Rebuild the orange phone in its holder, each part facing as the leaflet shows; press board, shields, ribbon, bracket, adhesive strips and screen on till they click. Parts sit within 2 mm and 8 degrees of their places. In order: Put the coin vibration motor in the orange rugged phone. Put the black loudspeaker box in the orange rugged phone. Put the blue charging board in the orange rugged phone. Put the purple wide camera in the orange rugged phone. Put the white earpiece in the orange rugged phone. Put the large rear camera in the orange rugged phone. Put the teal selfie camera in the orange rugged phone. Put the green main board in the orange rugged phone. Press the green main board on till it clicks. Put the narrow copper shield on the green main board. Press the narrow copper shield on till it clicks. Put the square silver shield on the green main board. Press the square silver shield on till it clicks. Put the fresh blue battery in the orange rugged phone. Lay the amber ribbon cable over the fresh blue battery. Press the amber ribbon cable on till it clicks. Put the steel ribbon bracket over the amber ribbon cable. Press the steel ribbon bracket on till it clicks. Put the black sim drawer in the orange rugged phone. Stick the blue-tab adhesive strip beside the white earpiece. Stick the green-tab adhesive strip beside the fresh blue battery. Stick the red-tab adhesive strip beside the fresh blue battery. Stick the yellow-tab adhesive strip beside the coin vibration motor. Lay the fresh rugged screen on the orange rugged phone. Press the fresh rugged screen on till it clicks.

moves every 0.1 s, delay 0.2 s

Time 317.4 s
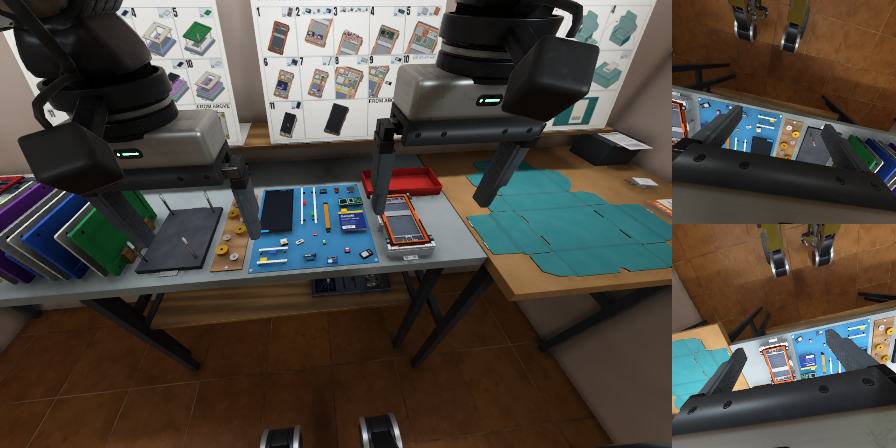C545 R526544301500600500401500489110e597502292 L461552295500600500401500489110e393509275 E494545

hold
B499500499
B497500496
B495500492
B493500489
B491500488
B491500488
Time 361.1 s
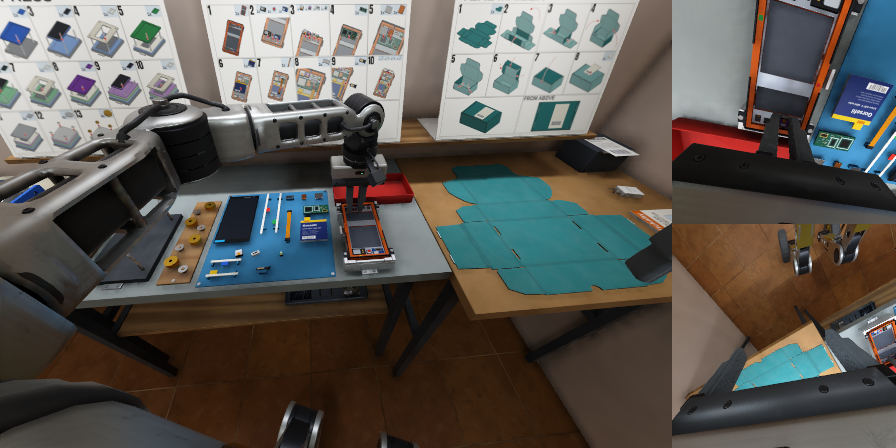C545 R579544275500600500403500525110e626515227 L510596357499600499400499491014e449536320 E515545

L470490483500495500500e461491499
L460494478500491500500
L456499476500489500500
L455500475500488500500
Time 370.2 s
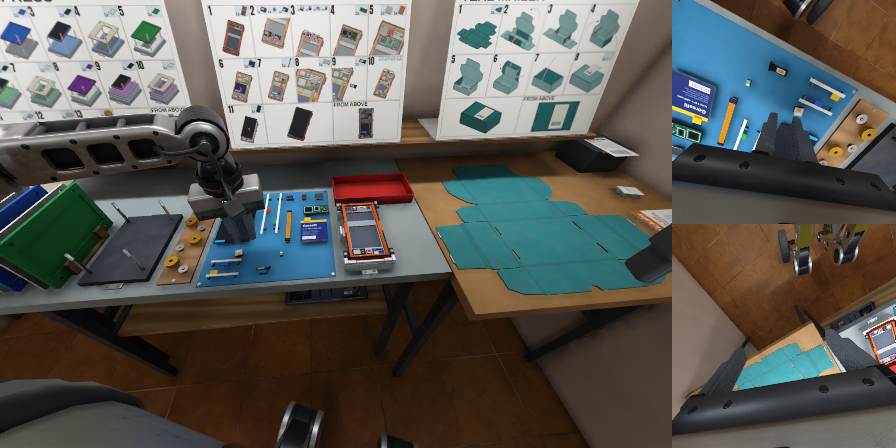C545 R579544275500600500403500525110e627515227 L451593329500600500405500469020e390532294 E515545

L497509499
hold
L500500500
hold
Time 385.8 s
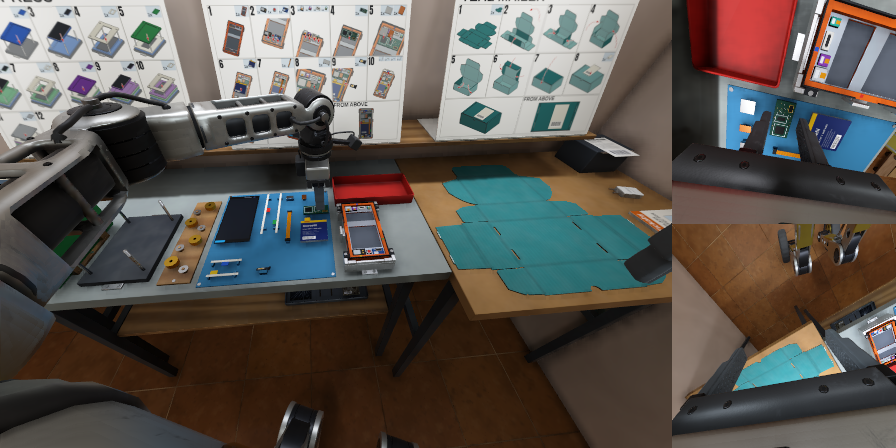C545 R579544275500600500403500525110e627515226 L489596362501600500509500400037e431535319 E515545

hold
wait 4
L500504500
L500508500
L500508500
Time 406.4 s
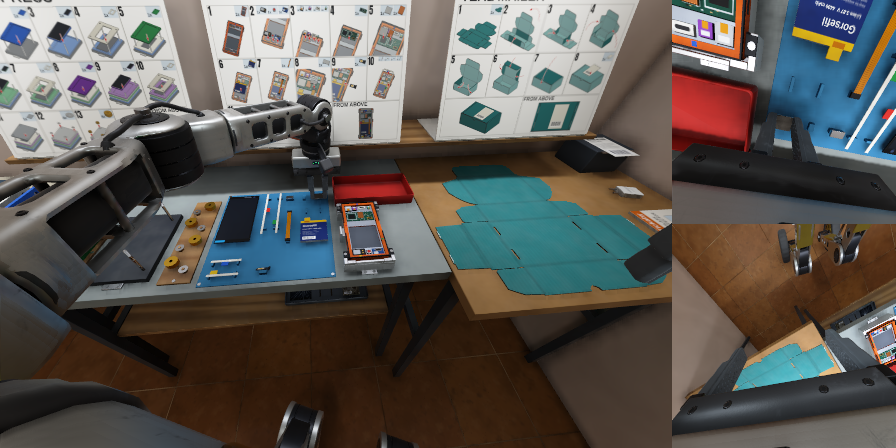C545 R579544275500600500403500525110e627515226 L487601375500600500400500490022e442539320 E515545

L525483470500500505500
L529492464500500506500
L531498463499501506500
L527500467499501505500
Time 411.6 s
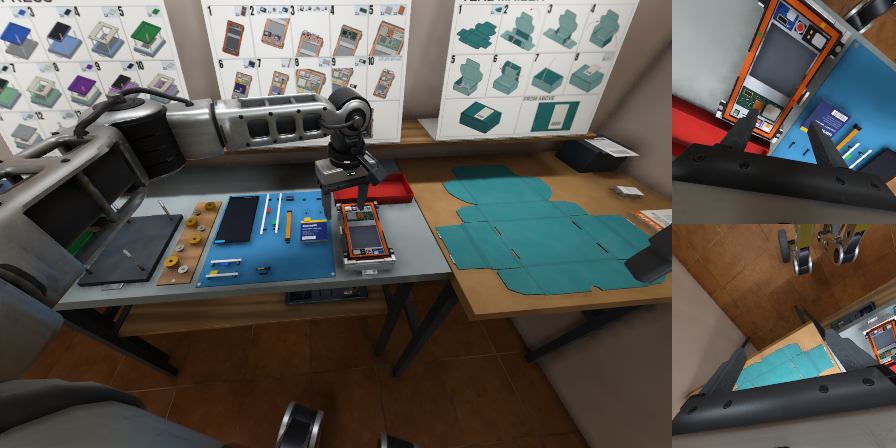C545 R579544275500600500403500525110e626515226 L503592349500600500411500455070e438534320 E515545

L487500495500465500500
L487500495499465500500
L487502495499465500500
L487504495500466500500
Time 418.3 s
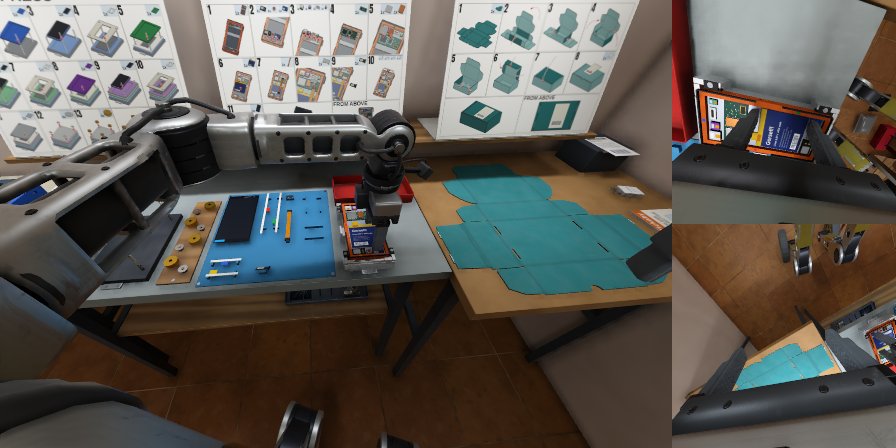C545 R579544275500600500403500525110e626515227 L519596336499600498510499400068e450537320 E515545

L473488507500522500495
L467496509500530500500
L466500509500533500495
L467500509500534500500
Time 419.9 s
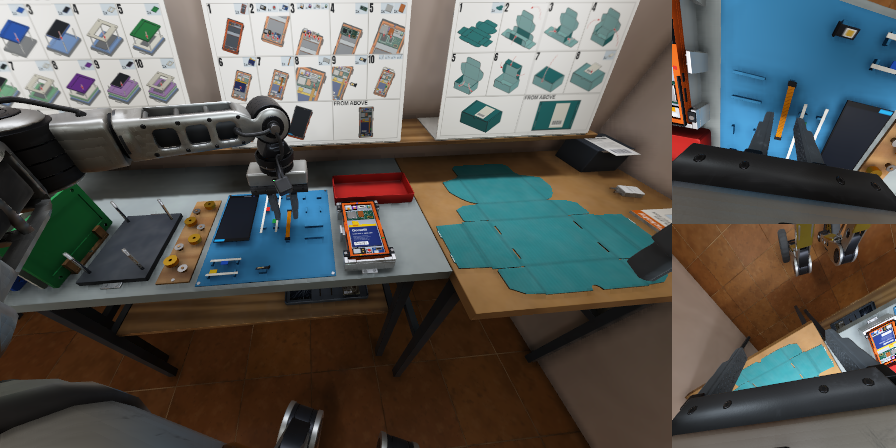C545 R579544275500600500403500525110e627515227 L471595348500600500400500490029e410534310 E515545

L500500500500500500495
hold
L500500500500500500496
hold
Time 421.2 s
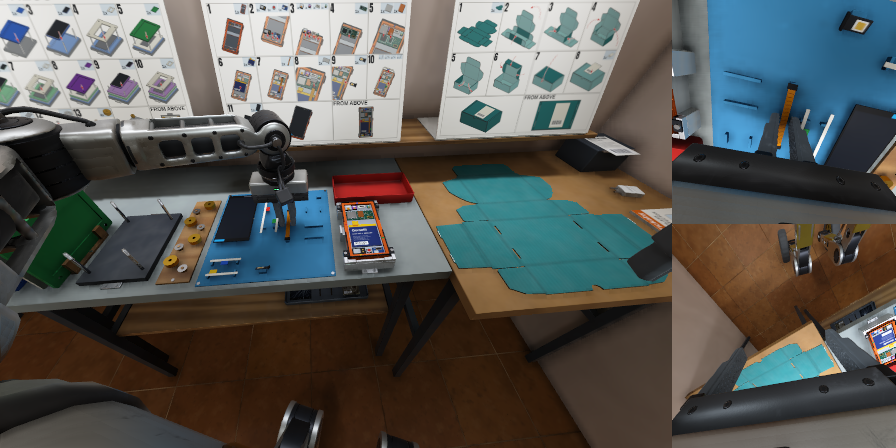C545 R579544275500600500403500525110e626515227 L471600348500600500400500491015e410536310 E515545

L500501500
hold
L500500500
hold
hold
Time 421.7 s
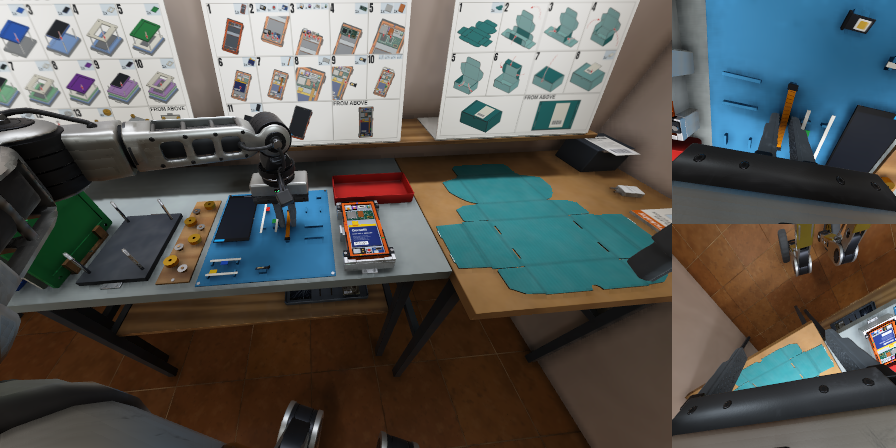C545 R579544275500600500403500525110e626515227 L471601348500600500400500491015e410537310 E515545

L500500500500500500497
hold
L500500500500500500497
hold
L500500500500500500497
hold
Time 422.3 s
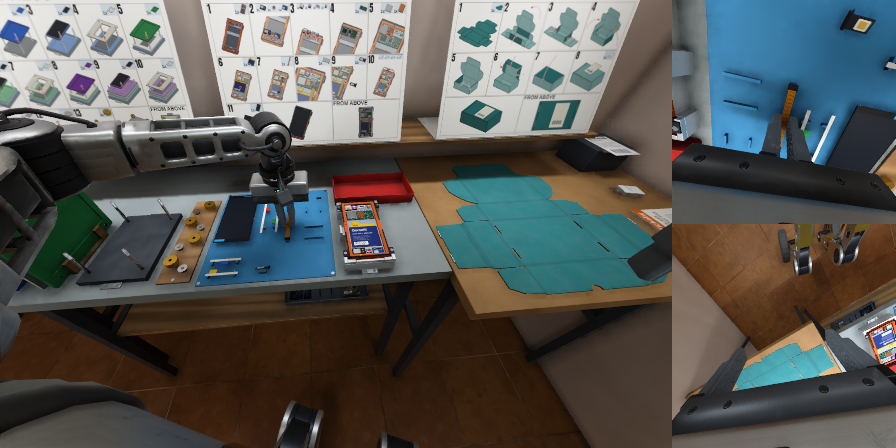C545 R579544275500600500403500525110e626515227 L471601348500600500400500491009e410537310 E515545

hold
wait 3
L505487499
L512475497
L529477494500500499500
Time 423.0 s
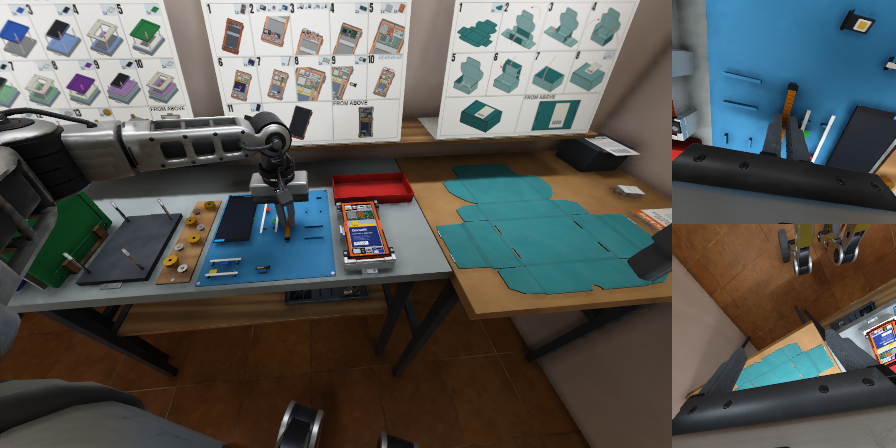C545 R579544275500600500403500525110e626515227 L471600348500600500400500491008e410537310 E515545

L544486490500500498500
L552493489500500497500
L554497489500500497500e537497513
L553500488500500497500
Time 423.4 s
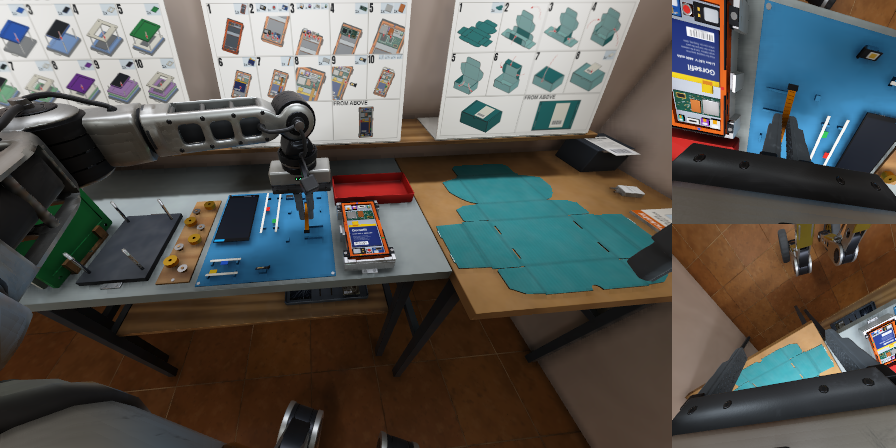C545 R579544275500600500403500525110e626515227 L486592345502600500400502491008e417534314 E515545

L552500488501500497500
L547501489
L539501491500500498500
L527503494
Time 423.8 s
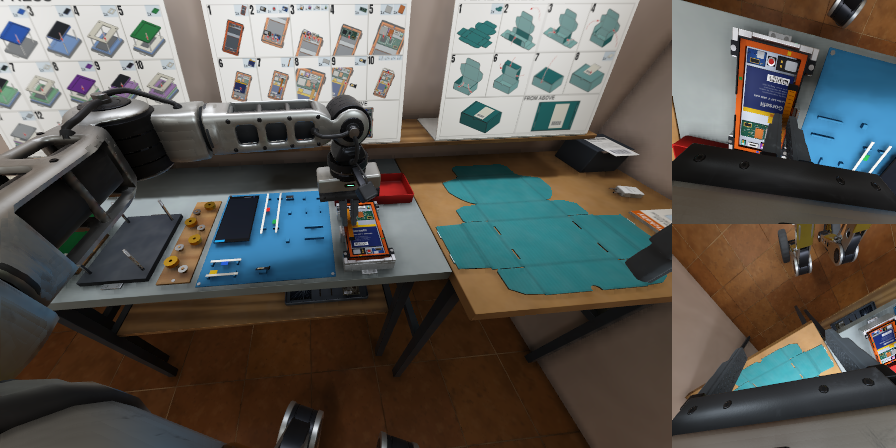C545 R579544275500600500403500525110e626515227 L509592340506600501401506491008e434534319 E515545

L517505497
L508504499
hold
hold
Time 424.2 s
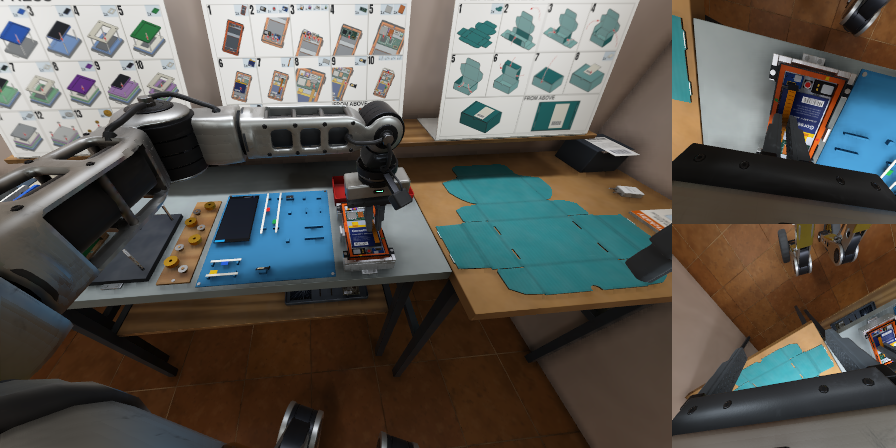C545 R579544275500600500403500525110e626515227 L520593338507600500401507491008e446535320 E515545

hold
L500500500
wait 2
L500502500
L500504500500500501500
L500504500
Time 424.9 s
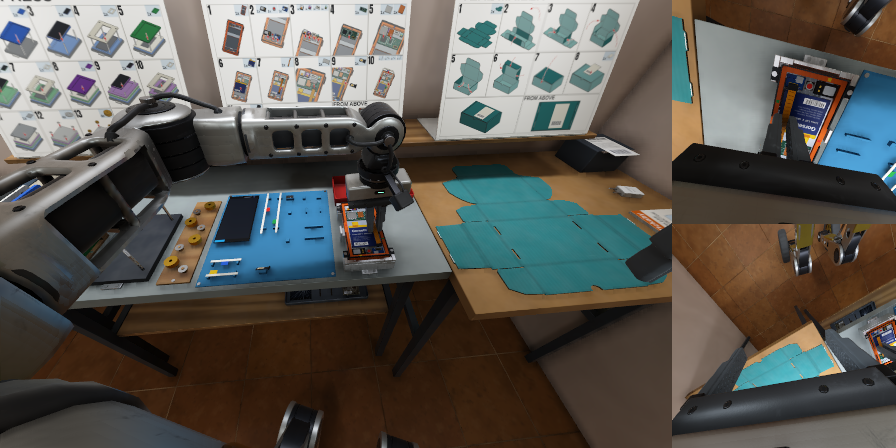C545 R579544275500600500403500525110e626515227 L520593338507600500401507491008e446536320 E515545

L500503500
hold
hold
hold
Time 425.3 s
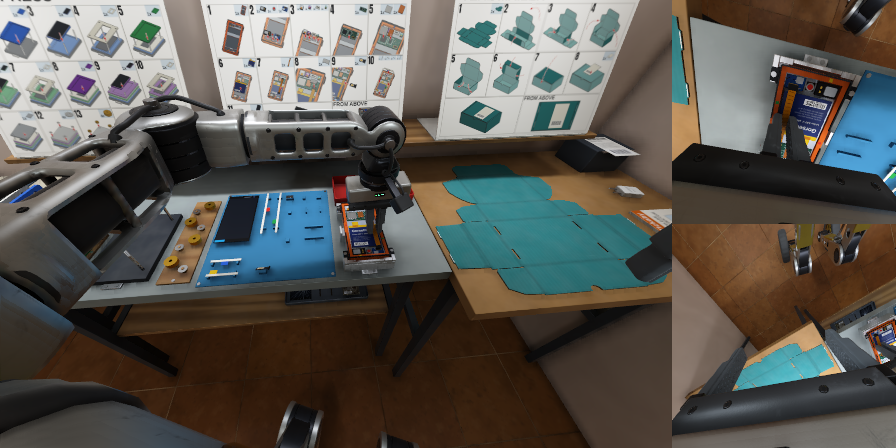C545 R579544275500600500403500525110e626515227 L520595338507600500401507491008e447536320 E515545

L500500500500500500504
hold
hold
hold
hold
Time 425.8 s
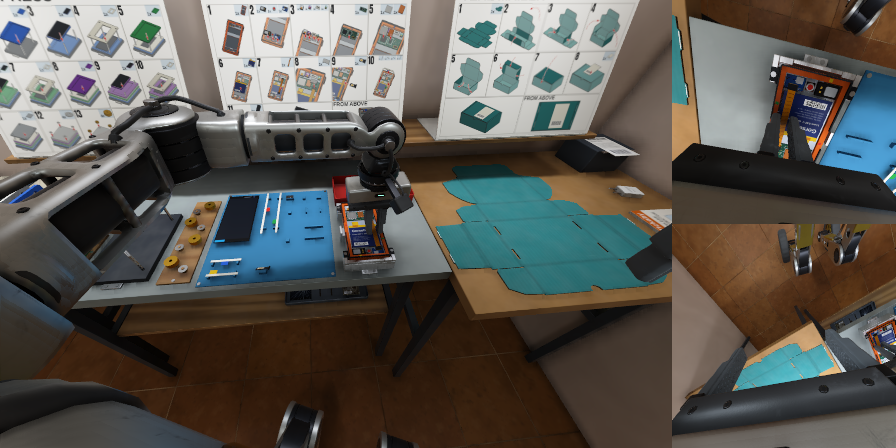C545 R579544275500600500403500525110e626515227 L520595338507600500401507491012e447536320 E515545

hold
L500496500
L500493500
L500494500500500502500
L500498500500500504488
L500500500500500505500
L500500500500500504500
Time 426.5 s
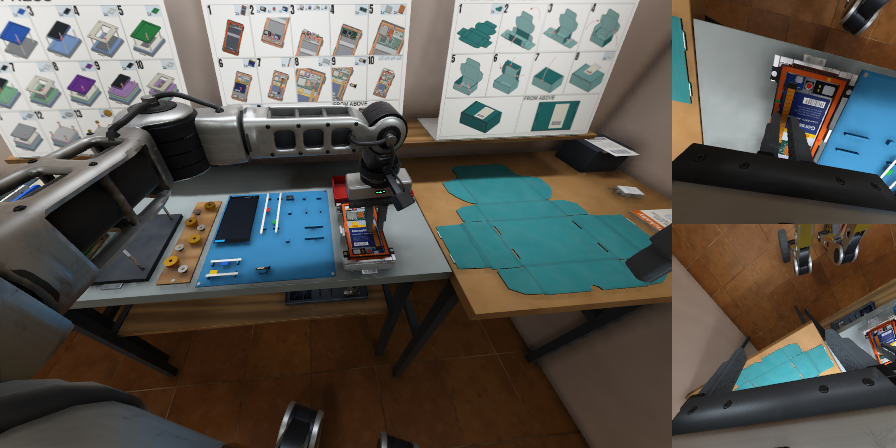C545 R579544275500600500403500525110e627515227 L520593338505600500401505491012e447535320 E515545

L499502500
L500504500
L500505500
L500504500
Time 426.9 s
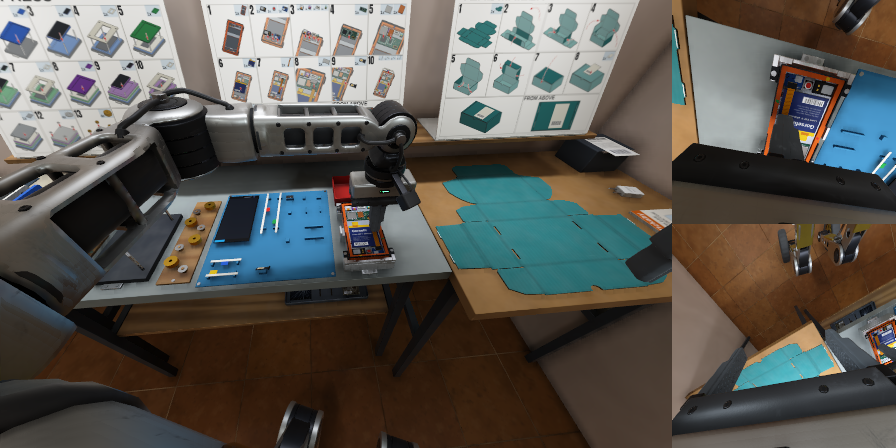C545 R579544275500600500403500525110e626515227 L520593338500600500400500491000e450534320 E515545

L500504500
L500504500
L500505500
L500507500
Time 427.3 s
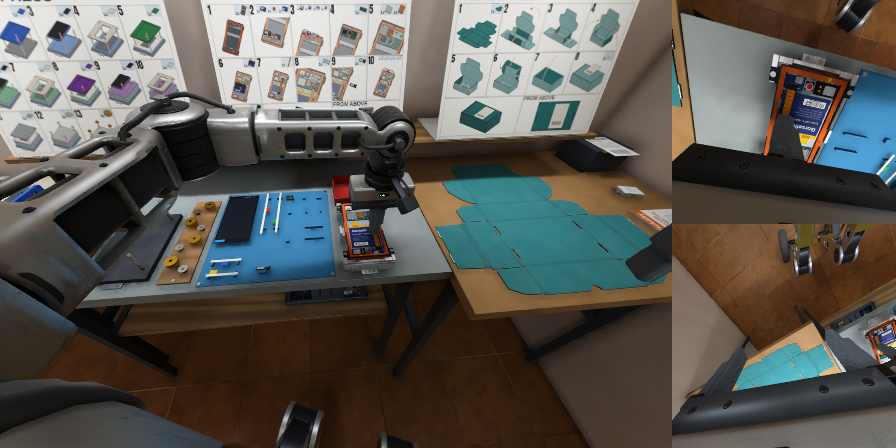C545 R579544275500600500403500525110e626515227 L520595338500600500400500491000e450535320 E515545

hold
hold
hold
L500501500
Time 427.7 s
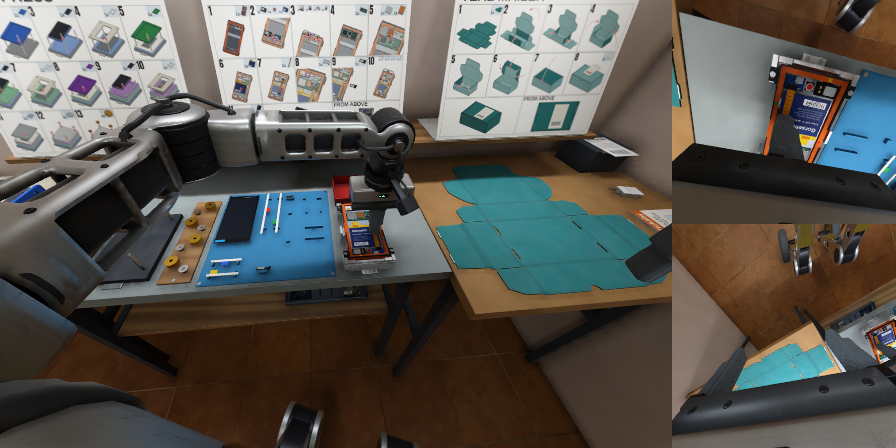C545 R579544275500600500403500525110e627515227 L520595338500600501400500491000e450536320 E515545

L498496501499500501523
L488491508
L477490517
L466494524
L460498528
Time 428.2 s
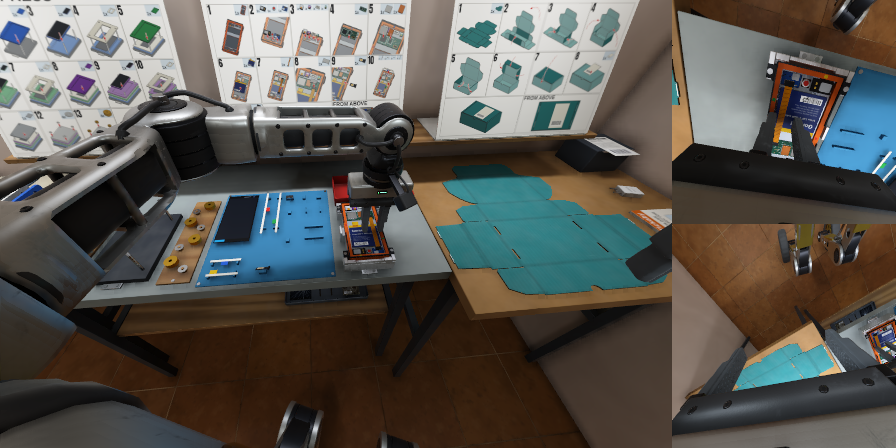C545 R579544275500600500403500525110e626515227 L518593339499600500400499491023e449535320 E515545

L457500530
L457500530
L457500529
L457500529
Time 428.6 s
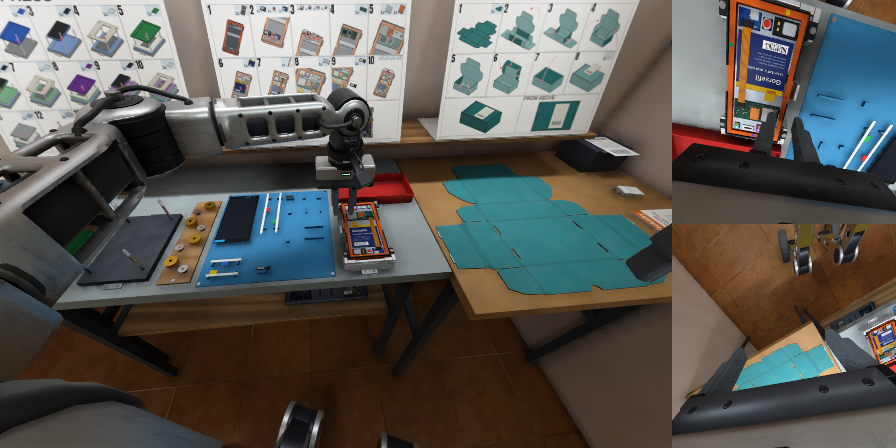C545 R579544275500600500403500525110e626515227 L501592351500600500400500491023e436534320 E515545

L457500530
L459501529
L464504525
L471507520
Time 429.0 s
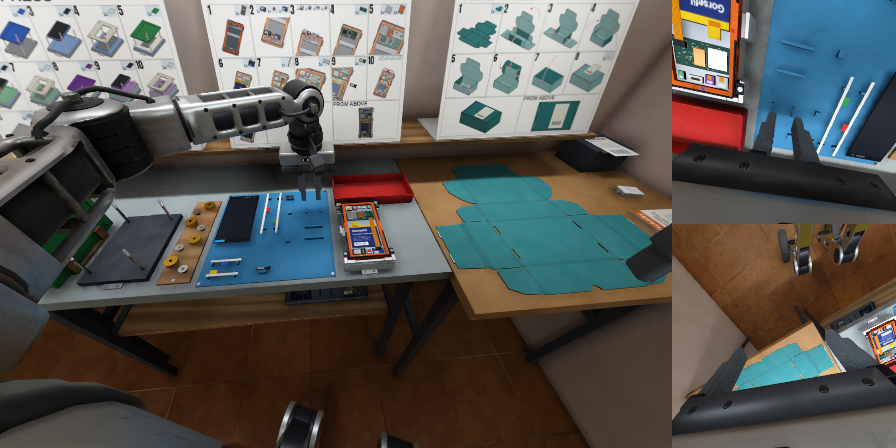C545 R579544275500600500403500525110e627515227 L482592364500600499400500491023e427534318 E515545

L482510513
L491512506
L497508502501500500500
hold
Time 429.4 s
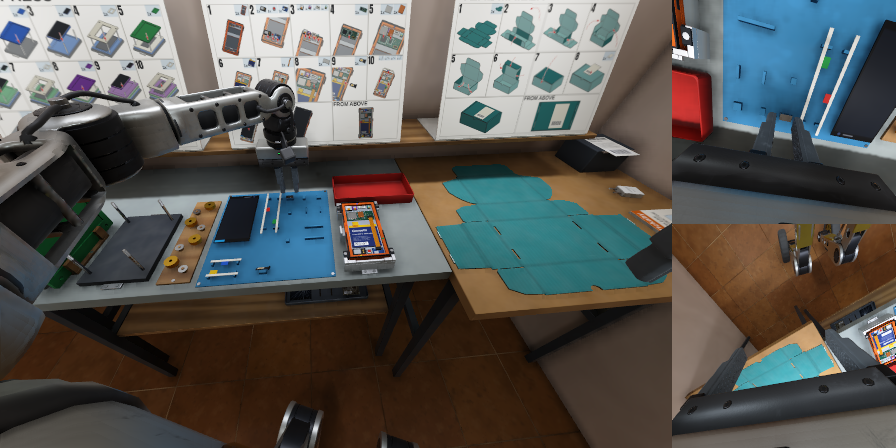C545 R579544275500600500403500525110e627515227 L469595373500600499400500491023e424535317 E515545

hold
hold
hold
hold
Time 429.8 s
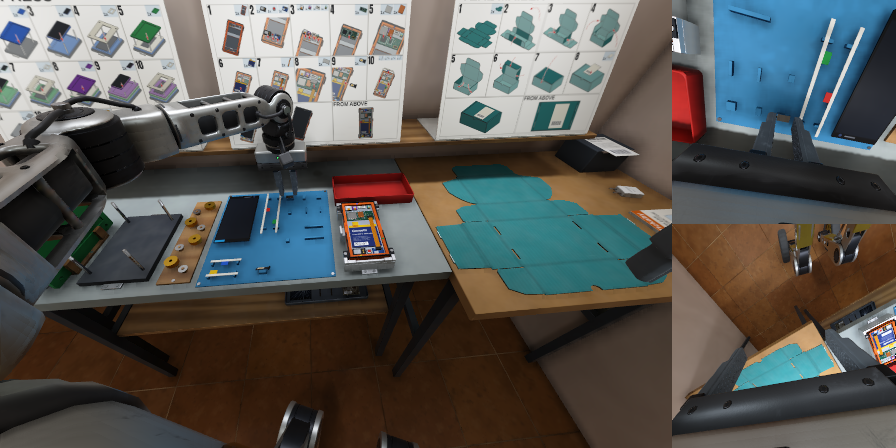C545 R579544275500600500403500525110e626515227 L468597373500600500400500491023e424536317 E515545

hold
L500504500
L500508500
L500509500
L500507500
L500504500
L500502500
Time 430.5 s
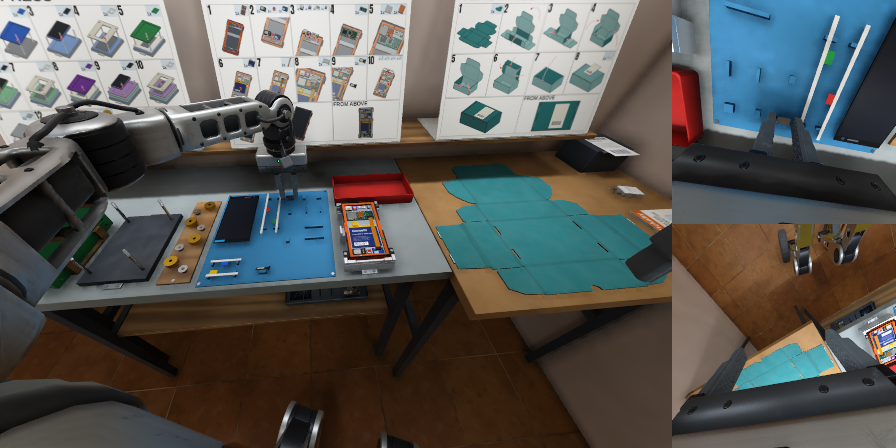C545 R579544275500600500403500525110e626515227 L468599373500600500400500491023e424537317 E515545

hold
hold
hold
L500500500500499500497
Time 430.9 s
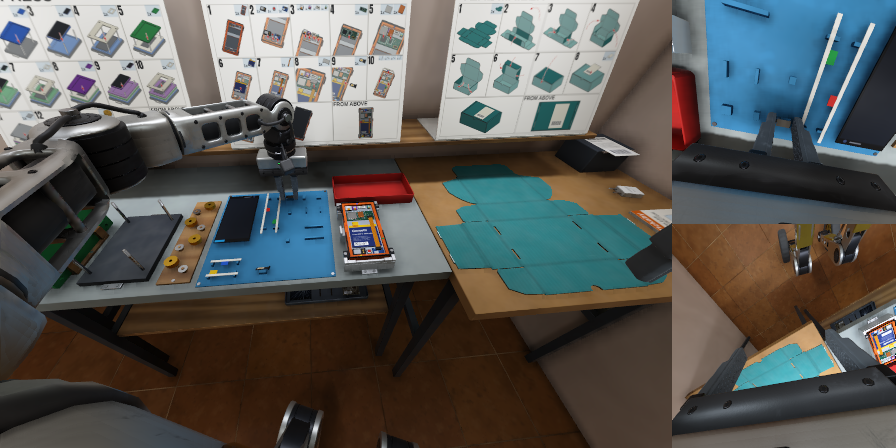C545 R579544275500600500403500525110e626515227 L468601373500600500400500491023e424538317 E515545

hold
L500500500500500500497
hold
hold
hold
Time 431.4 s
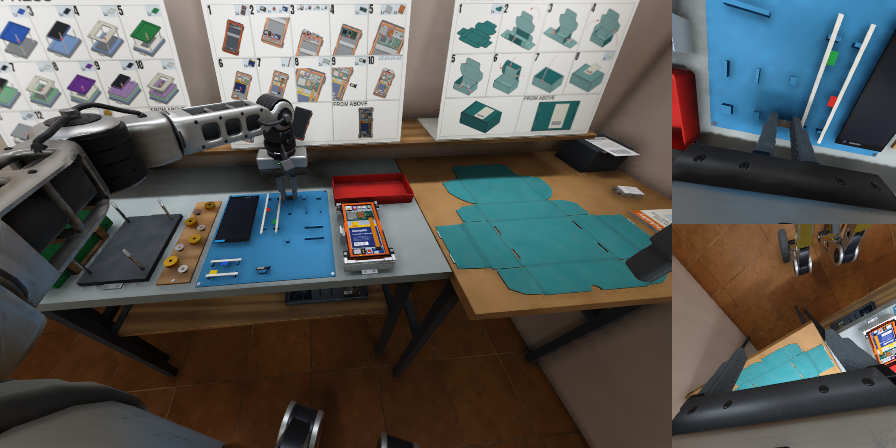C545 R579544275500600500403500525110e626515227 L468601373500600500401500490019e424538317 E515545

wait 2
L503488499
L509477496500500499500
L523477488500500498500
L536484482500500497500
L544493479500501497500
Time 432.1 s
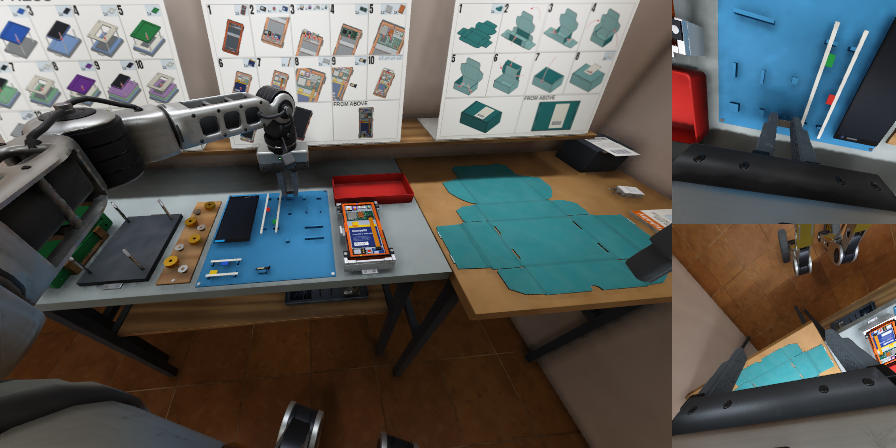C545 R579544275500600500403500525110e626515227 L470596373500600500400500490019e424536317 E515545

L545498478501501496500
L546500477501500496500e516498504
L546500477500500496500
L546500478500500496500
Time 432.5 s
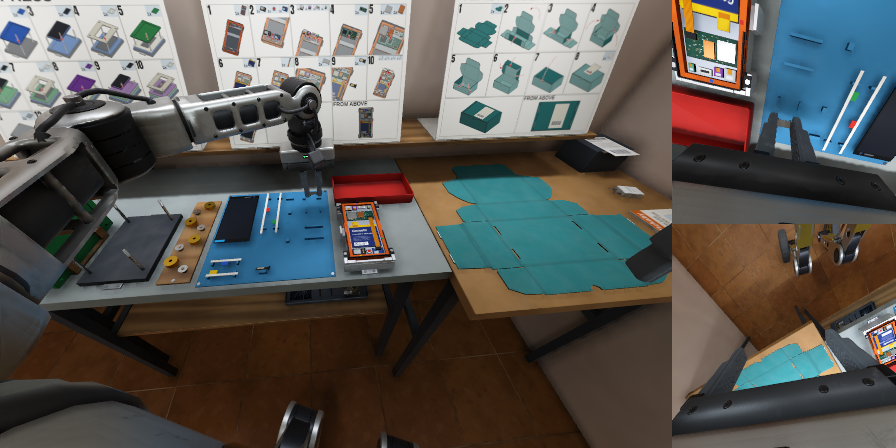C545 R579544275500600500403500525110e626515227 L488591364505600501401505491019e429535318 E515545

L543500479501500496500
L538500481501500496500
L532501484
L523503489
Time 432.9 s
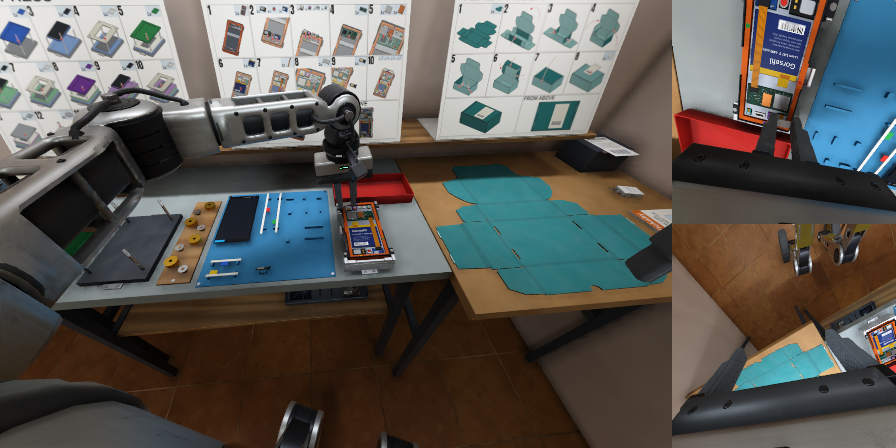C545 R579544275500600500403500525110e626515227 L508591354511599502401511491019e438535320 E515545

L513505494500501499500
L505504497
hold
L501500500
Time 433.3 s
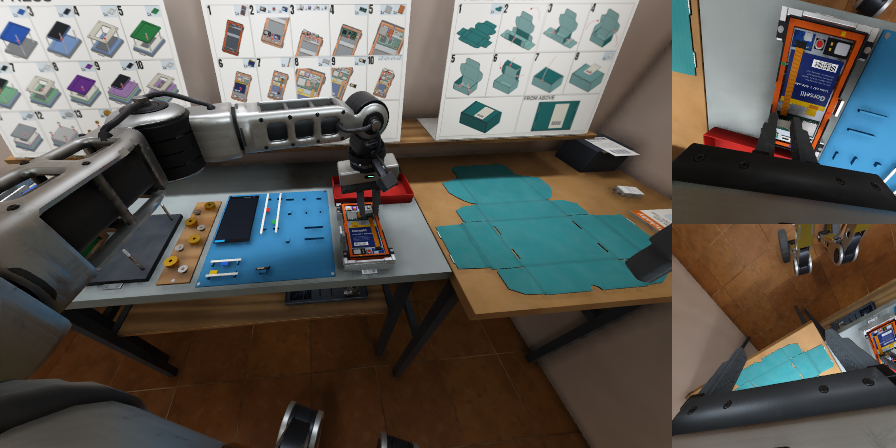C545 R579544275500600500403500525110e626515227 L518593349513599503401513491019e444536320 E515545

hold
hold
hold
hold
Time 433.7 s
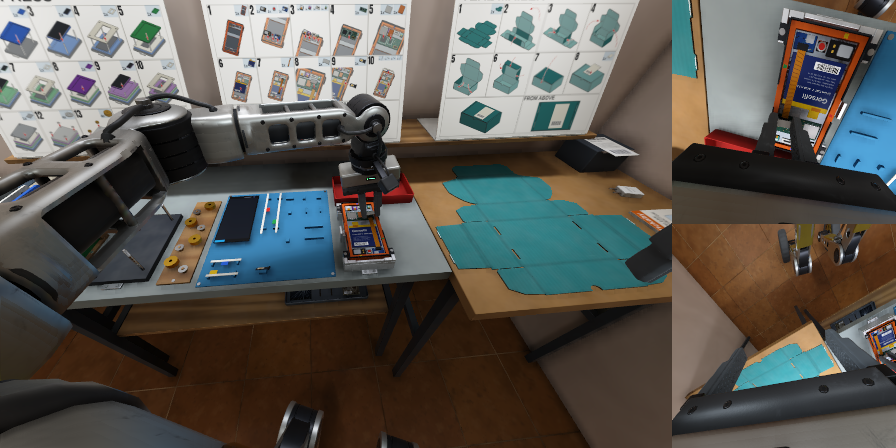C545 R579544275500600500403500525110e626515227 L519593349514599502401514492019e445536320 E515545

L500502500
L500504500499499501500
L500504500
L500503500500500500500
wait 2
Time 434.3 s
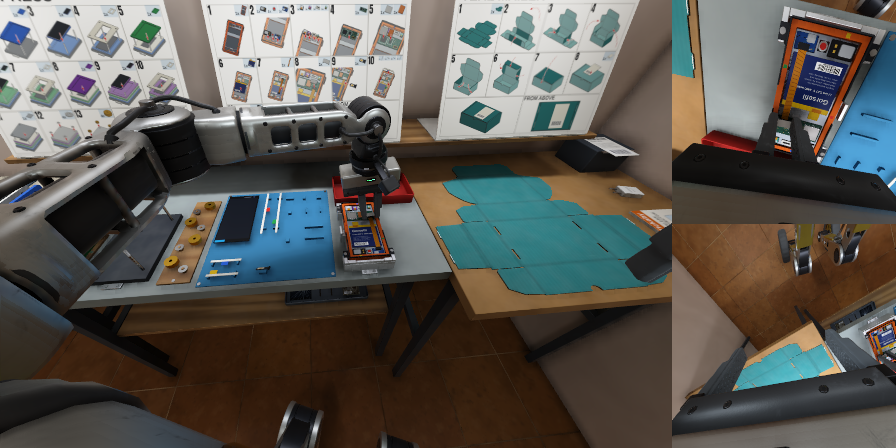C545 R579544275500600500403500525110e626515227 L519594349513599502401513491019e446536320 E515545

hold
L500500500500500500503
hold
hold
hold
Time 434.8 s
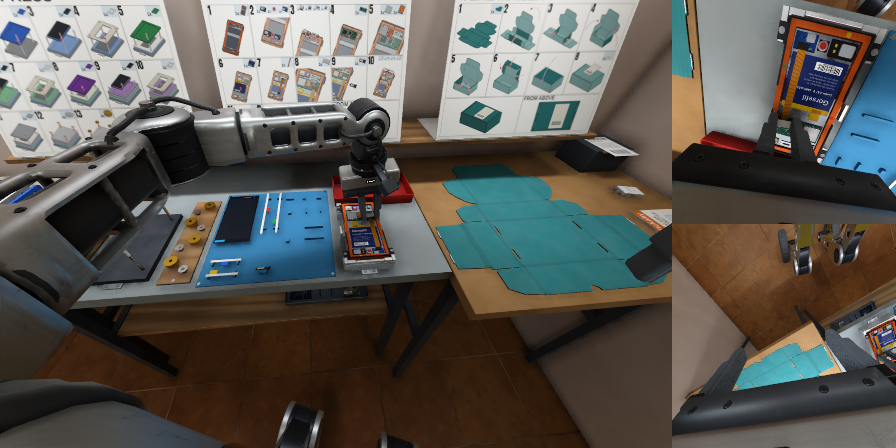C545 R579544275500600500403500525110e626515227 L519595349513599502401513491022e445537320 E515545

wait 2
L500497500
L500495500500500501500
L500496501499500504500
L500499502499500507478
L500500502499500508500
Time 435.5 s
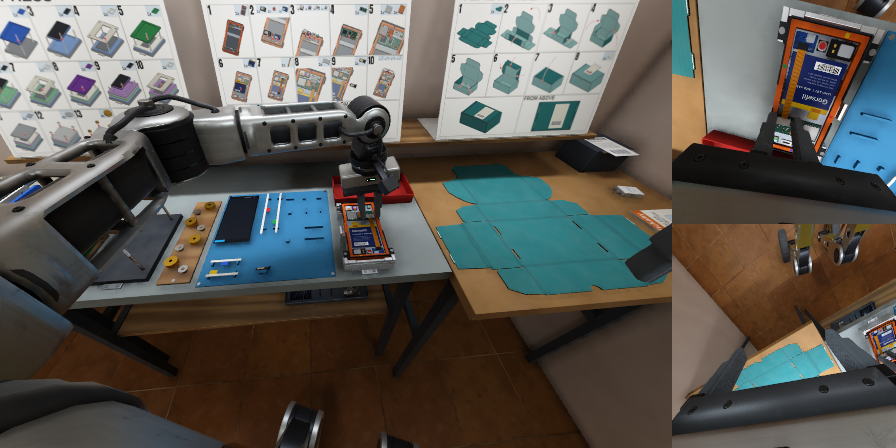C545 R579544275500600500403500525110e627515227 L519593349513599502401513491022e446536320 E515545

L500500501499500508500
L500503501499499505500
L500505500
L499506500
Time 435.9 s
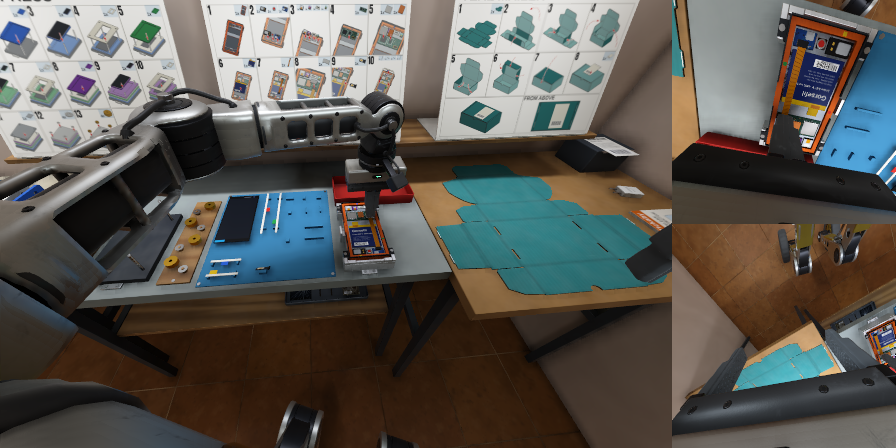C545 R579544275500600500403500525110e626515227 L519593350501600500400501491000e453534320 E515545

L500504500
L500504500
L500506500
L500507500
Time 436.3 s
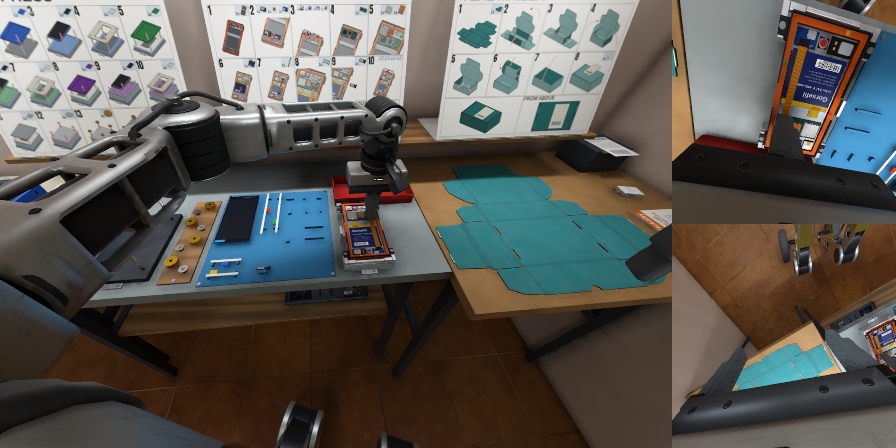C545 R579544275500600500403500525110e627515227 L519595350500600500400500490000e454535320 E515545

L500508500
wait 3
L500501501
L497496499500500500533
L487491493498500500500
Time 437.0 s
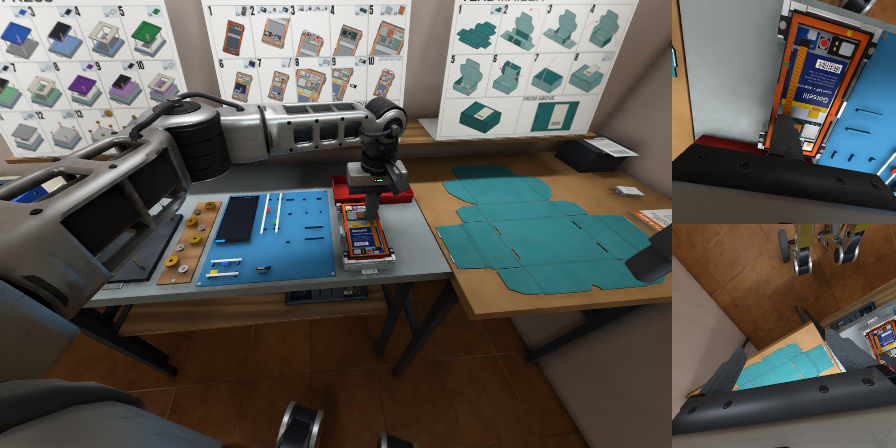C545 R579544275500600500403500525110e627515227 L519595350500600500400500490000e454535320 E515545

L474490485496500500500
L464493478492500499500
L456498475488500499500
L453500473486500499500
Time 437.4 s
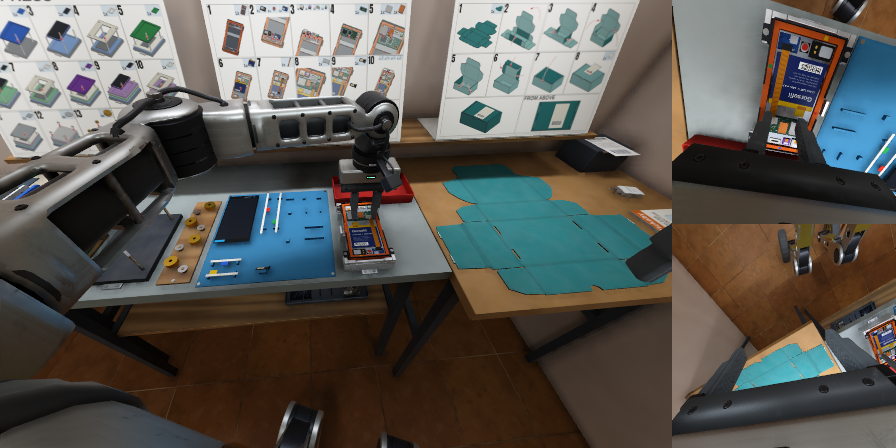C545 R579544275500600500403500525110e626515227 L513592346500600497400499490033e447534320 E515545

L452501472484499499500
L452501472484499499500
L452500473484500500500
L453500473484500500500
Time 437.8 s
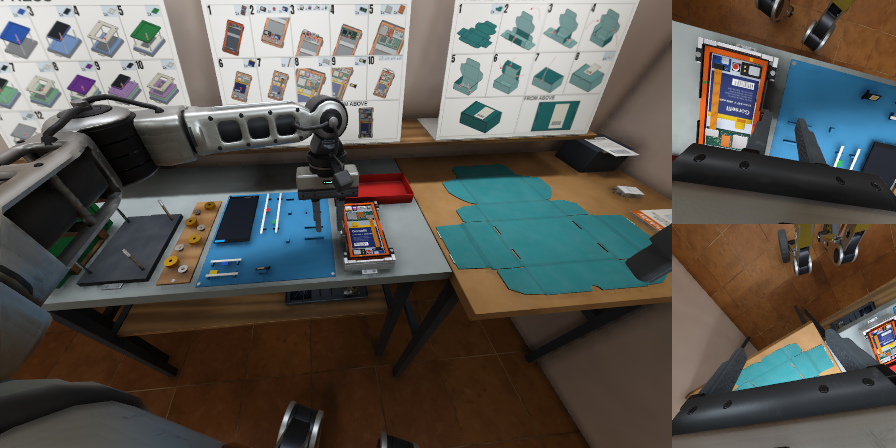C545 R579544275500600500403500525110e626515227 L493592335502597477401500490033e426536317 E515545

L454501473485499499500
L459505476488499499500
L467509481492500500500e476501484
L480513488495500501500
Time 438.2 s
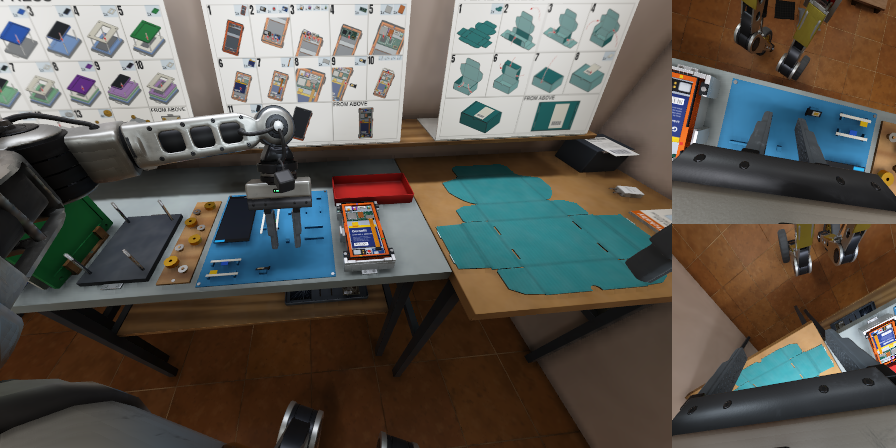C545 R579544275500600500403500525110e626515226 L472592323504590456401499489033e409539309 E515545

L491513495
L496509499499500500500
hold
hold
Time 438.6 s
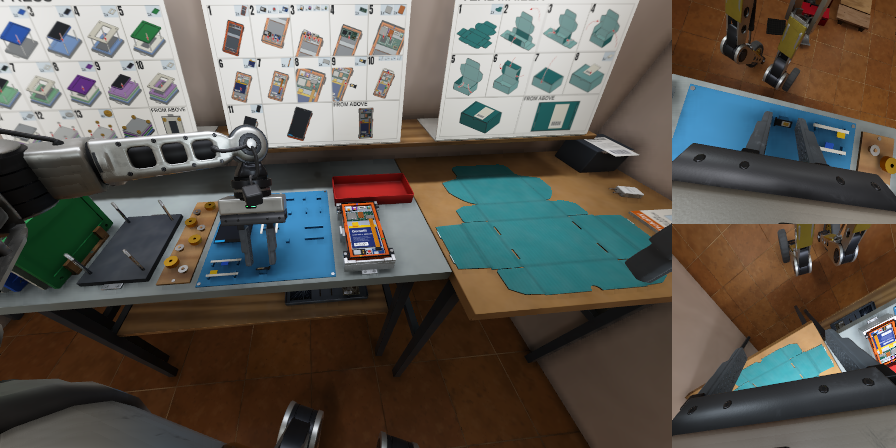C545 R579544275500600500403500525110e627515227 L463597317504586449401498489033e402540304 E515545

hold
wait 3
L501504500
L501507500499500501500
L500508500
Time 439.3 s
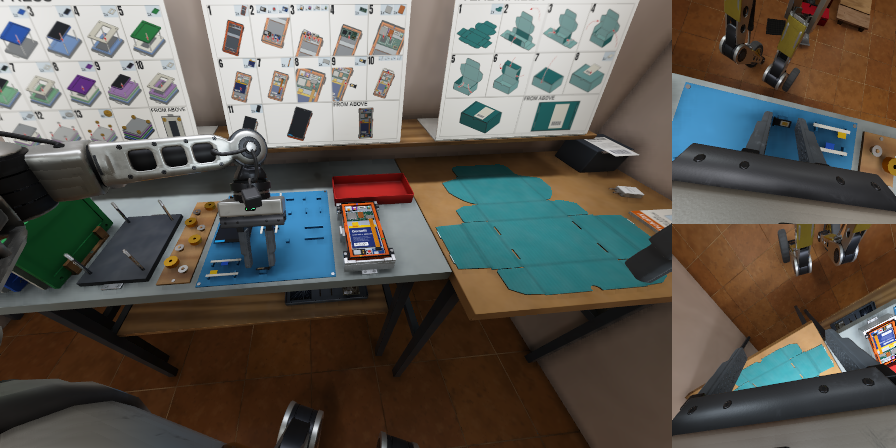C545 R579544275500600500403500525110e626515227 L462598317504586449401498489033e402540304 E515545

L500507500
L500505500
hold
hold
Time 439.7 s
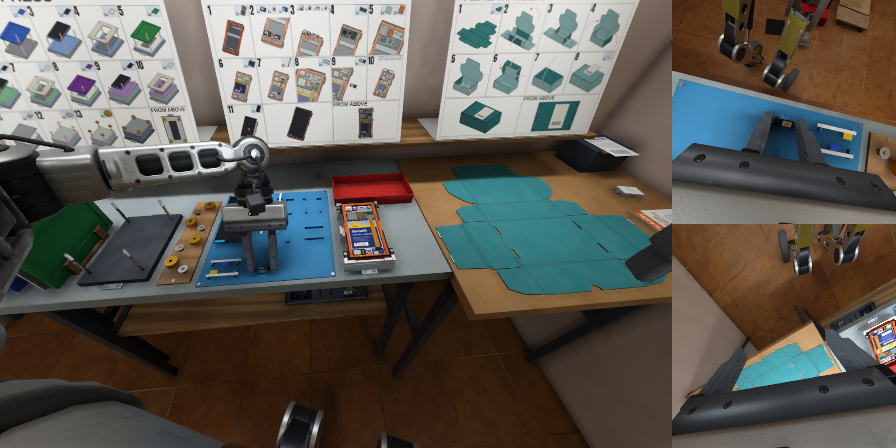C545 R579544275500600500403500525110e626515227 L463601317503585448401497489033e403542305 E515545

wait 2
L500500500500500500496
hold
L500500500500500500496
hold
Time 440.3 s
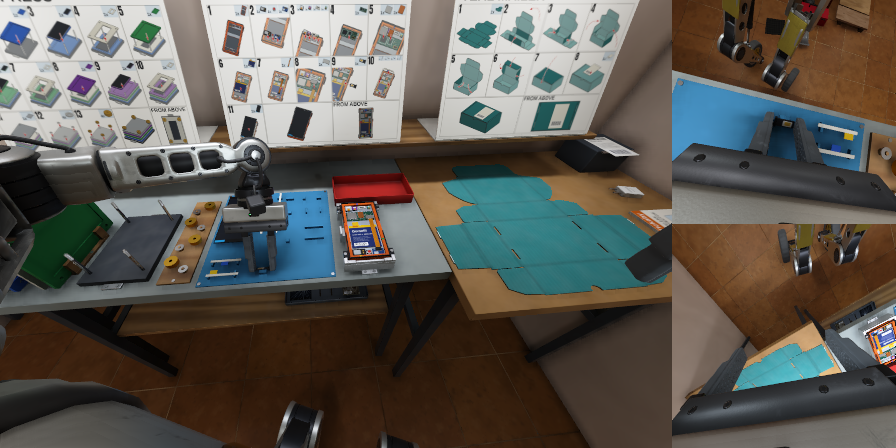C545 R579544275500600500403500525110e626515227 L463601317503585448401497489029e403542305 E515545

L500500500500500500496
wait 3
L500496500
L500492500502500501500
L500494499511501502500
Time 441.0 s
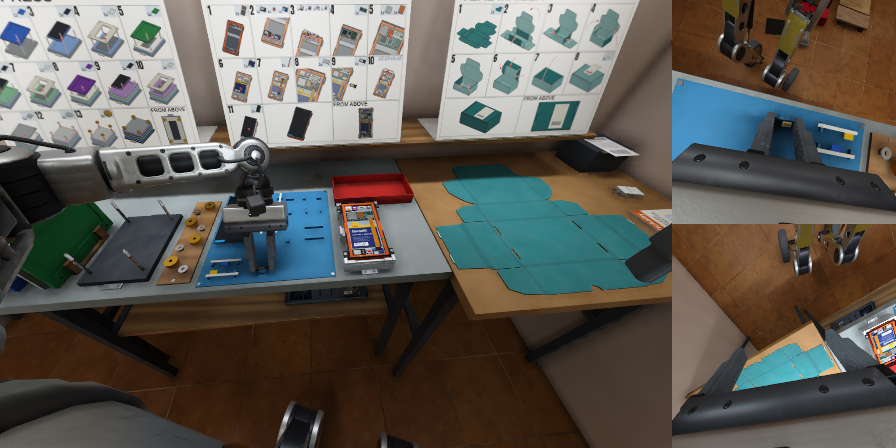C545 R579544275500600500403500525110e626515227 L463601317503585448401497489026e403542305 E515545

L501499498520502503500
L501500498527502503500
L501501498529502504500
L501501499527502504500
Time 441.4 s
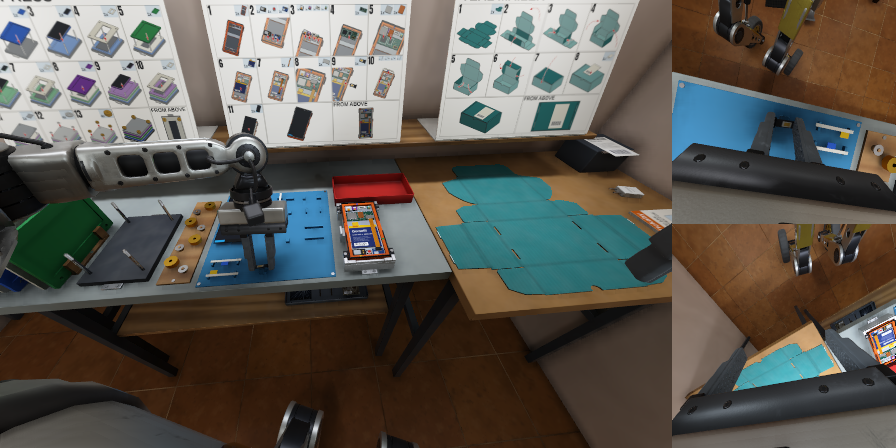C545 R579544275500600500403500525110e626515227 L463599316499595468401495490026e400539303 E515545

L501501499523502503500
L500502499516501502500
L500505499509501502500
L500505500504501501500
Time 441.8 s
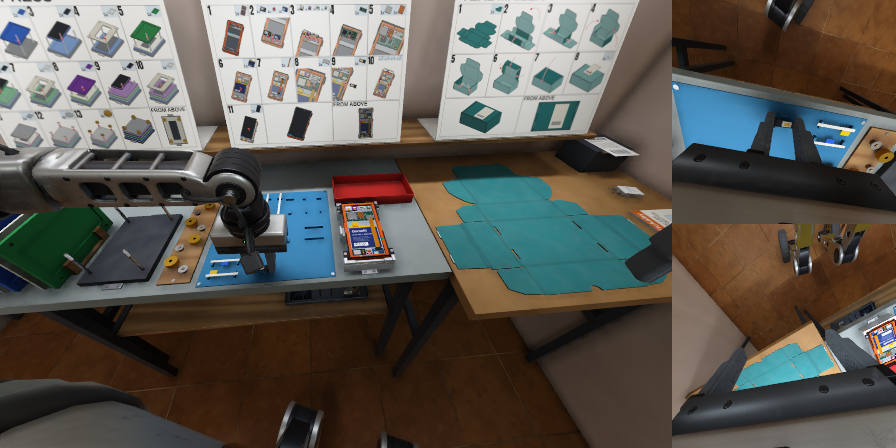C545 R579544275500600500403500525110e626515227 L463600316493600506401494491026e396538300 E515545

L501503500
L500502500
L500501500
hold
